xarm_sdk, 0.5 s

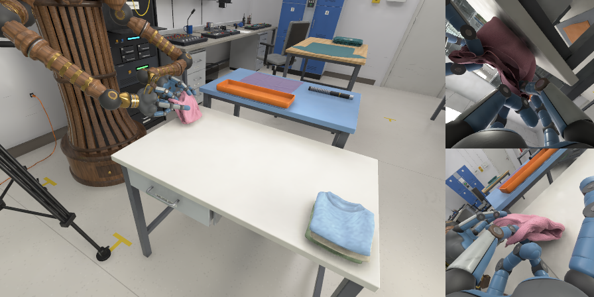R 769 202 783, 2 97 -26, 20 -25 -95, 1, tips 0 -14 181, 139 0 161, 0 7 175, 26 0 113. L 725 301 781, 90 41 -17, -17 -5 -98, 2, tips 0 4 175, -26 0 113, -1 -17 181, -52 0 179. Base. Camera 1686 -264 1231, -62 54 -57, 62 78 6
right.set_servo_cartesian([769.0, 202.3, 783.0, -105.1, -11.1, 2.1])
right.set_gripper_position(2)
right.move_thumb(0.0, -13.7, 180.7)
right.move_index(139.4, 0.1, 161.0)
right.move_middle(-0.1, 6.5, 175.0)
right.move_ring(25.7, 0.1, 113.3)
left.set_servo_cartesian([725.5, 301.2, 781.2, -99.9, 1.5, -65.7])
left.set_gripper_position(9)
left.move_thumb(0.0, 4.3, 175.0)
left.move_index(-25.8, 0.0, 113.5)
left.move_middle(-0.6, -17.4, 180.8)
left.move_ring(-52.3, -0.2, 178.8)
base.move(0.0, 0.0, 0.0)

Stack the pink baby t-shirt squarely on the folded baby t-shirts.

right.set_servo_cartesian([798.8, 212.8, 817.3, -105.9, -10.9, 3.0])
right.set_gripper_position(0)
right.move_thumb(0.0, -0.7, 172.8)
right.move_index(138.7, 0.1, 161.0)
right.move_middle(0.0, 0.9, 172.2)
right.move_ring(25.8, 0.1, 113.8)
left.set_servo_cartesian([755.8, 310.8, 814.6, -101.2, 2.9, -63.7])
left.set_gripper_position(0)
left.move_thumb(0.0, 1.1, 173.2)
left.move_index(-25.7, 0.0, 114.2)
left.move_middle(0.4, -3.4, 172.8)
left.move_ring(-52.7, -0.2, 179.2)
base.move(-0.1, -0.1, 0.0)
